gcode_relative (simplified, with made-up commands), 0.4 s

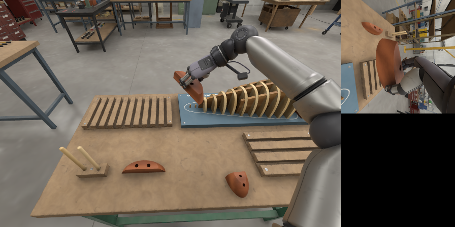R 559 -92 243, 44 23 -87, -42 91 3, 46, tips 12 8 105, 20 67 105, 5 67 105, -8 36 47. Base. Camera 132 -5 533, 69 -2 -72, -3 -100 0

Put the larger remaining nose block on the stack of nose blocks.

G91 G1 X60.0 Y-69.5 Z0.3 A-0.5 B0.2 C-14.3 S31.0
